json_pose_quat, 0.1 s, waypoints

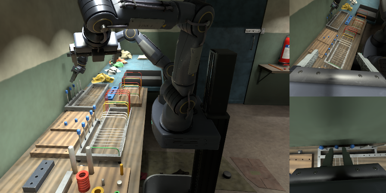R 720 -262 1038, 51 3 -86, 4 -100 -1, 24. L 363 349 1308, 28 -71 -64, -93 -37 0, 110. Base. Camera 180 951 1445, 4 -92 -39, -100 -4 0
{"right": {"position": [0.720, -0.262, 1.038], "rotation": [0.011, -0.964, -0.018, -0.266], "gripper": 0.024}, "left": {"position": [0.363, 0.349, 1.308], "rotation": [0.239, 0.750, -0.509, 0.349], "gripper": 0.110}, "base": [0.000, 0.000, 0.000]}

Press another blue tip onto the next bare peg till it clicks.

{"right": {"position": [0.701, -0.210, 1.029], "rotation": [0.033, -0.958, -0.091, -0.270], "gripper": 0.027}, "left": {"position": [0.364, 0.349, 1.308]}}
